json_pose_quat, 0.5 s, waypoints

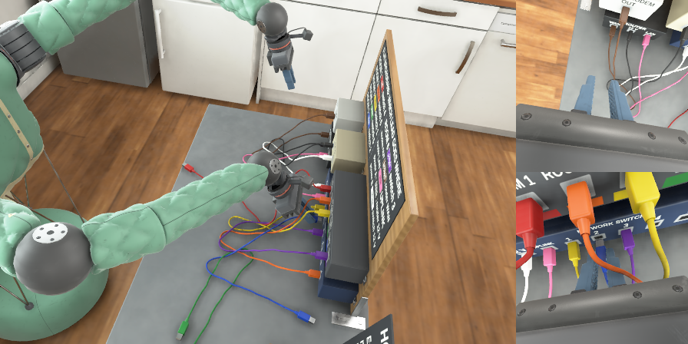R 1025 41 53, 69 4 -72, 5 -100 0, 14. L 887 416 213, 39 2 -92, 6 -100 0, 22. Camera 960 -644 902, -9 68 -72, 97 22 8
{"right": {"position": [1.025, 0.041, 0.053], "rotation": [0.011, -0.928, -0.021, -0.372], "gripper": 0.014}, "left": {"position": [0.887, 0.416, 0.213], "rotation": [0.005, -0.979, -0.029, -0.200], "gripper": 0.022}}

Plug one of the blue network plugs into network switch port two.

{"right": {"position": [1.038, 0.041, 0.053], "rotation": [0.010, -0.927, -0.021, -0.374], "gripper": 0.000}, "left": {"rotation": [0.005, -0.979, -0.028, -0.200]}}
